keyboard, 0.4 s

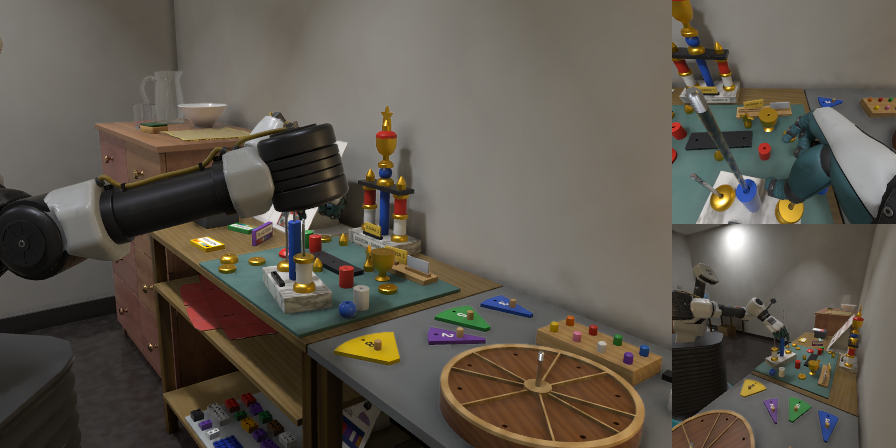R -31 299 1163, -11 86 50, 98 1 20, 35, tips 15 13 124, 15 81 125, 6 44 74, -10 40 65, -22 39 58. Base. Camera 1210, 0 27 96, 100 0 0

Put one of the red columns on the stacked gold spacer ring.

> d43 f62 w30 i1 q11 ring 0 1 1 little 0 0 1
